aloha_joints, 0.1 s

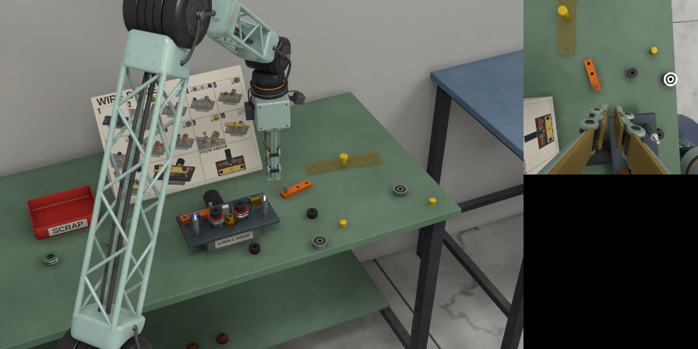R joints 46 29 103 -1 48 57, 535 -530 131, 0 -1 -100, -97 22 0, 14. Torso joints 9. Base. Camera -893 1 1298, 75 -26 -61, -36 -93 -4
[0.807, 0.498, 1.797, -0.009, 0.845, 0.994, 0.08, 0.009, 0.000, 0.000, 0.000]

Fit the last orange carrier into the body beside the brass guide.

[0.814, 0.535, 1.733, -0.009, 0.874, 1.248, 0.30, 0.009, 0.000, 0.000, 0.000]
